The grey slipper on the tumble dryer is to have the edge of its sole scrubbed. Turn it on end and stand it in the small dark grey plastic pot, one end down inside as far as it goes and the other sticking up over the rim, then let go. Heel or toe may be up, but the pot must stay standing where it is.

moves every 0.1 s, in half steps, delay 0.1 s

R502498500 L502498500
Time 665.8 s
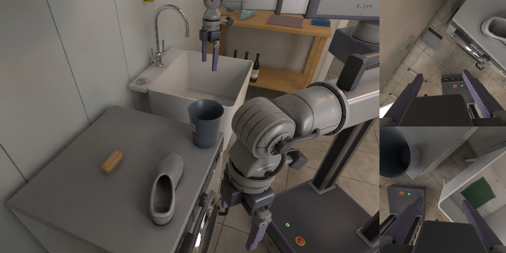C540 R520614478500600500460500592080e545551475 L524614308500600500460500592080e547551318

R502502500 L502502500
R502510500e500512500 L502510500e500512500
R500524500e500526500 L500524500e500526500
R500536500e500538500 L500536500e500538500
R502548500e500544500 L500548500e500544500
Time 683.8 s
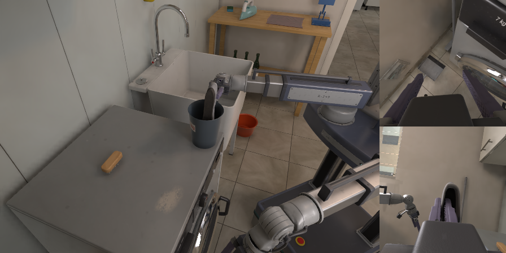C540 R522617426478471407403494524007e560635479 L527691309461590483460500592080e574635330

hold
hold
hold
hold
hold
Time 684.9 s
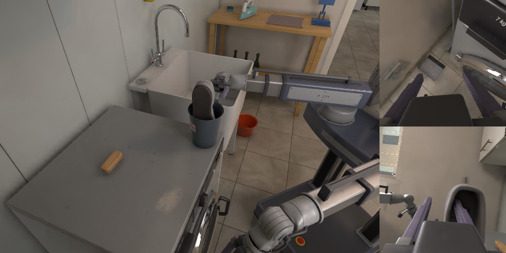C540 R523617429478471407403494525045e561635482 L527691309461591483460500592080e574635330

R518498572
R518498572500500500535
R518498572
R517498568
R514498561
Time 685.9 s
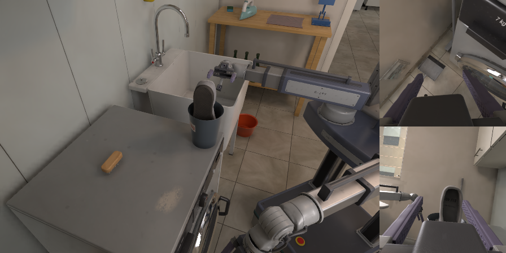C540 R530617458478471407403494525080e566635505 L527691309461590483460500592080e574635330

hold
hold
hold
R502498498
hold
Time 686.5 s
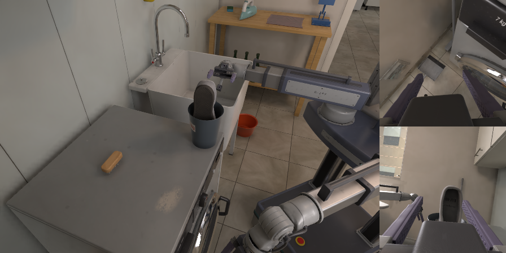C540 R530617457478471407403494525080e566635505 L527691310461591483460500592080e574635330

hold
hold
hold
hold
hold
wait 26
done
